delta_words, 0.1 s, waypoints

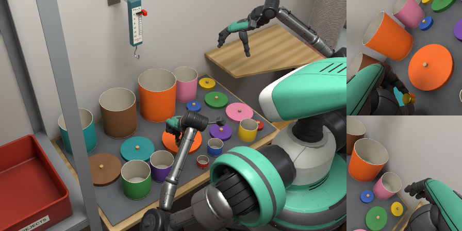R 251 787 1217, 1 100 -1, -84 1 55, 96, tips 15 -12 123, 21 106 124, 4 106 125, -13 107 122, -28 104 102. L 43 987 924, -17 99 -4, 25 1 -97, 9, tips 15 -29 124, 15 -61 126, 7 -45 63, -10 -43 55, -22 -42 50. Base. Camera 1111, 2 68 73, 100 -3 0

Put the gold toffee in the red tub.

R right 0 tipaway 1t500500500i500500500m500500500r500500500l500500500 L right 31 down 11 near 3 cw 2 close 9t501487497i502512496m500501501r500501500l500500500 B500500500
